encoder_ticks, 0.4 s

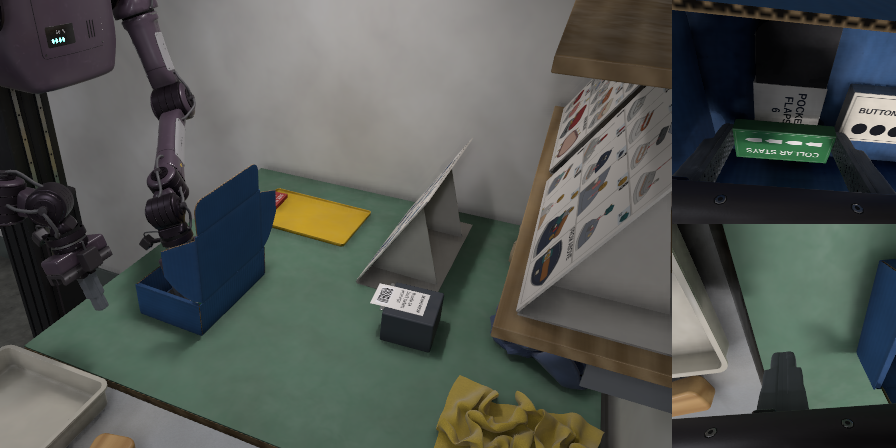R joints -27 12 9 115 -37 -65 37, 376 -268 133, 34 1 -94, -1 100 0, 0. L joints 19 4 -64 67 0 -63 65, 445 -56 35, 35 0 -94, -1 100 0, 87. Torso joints 931. Base. Camera 1123 -863 823, -35 79 -50, 90 42 4
1746,2183,2150,3361,1623,1310,2466,0,2267,2089,1318,2813,2047,1327,2786,87,931,0,0,2048

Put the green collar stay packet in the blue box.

1746,2183,2150,3361,1623,1310,2466,0,2267,2089,1319,2813,2046,1325,2786,97,931,0,0,2048
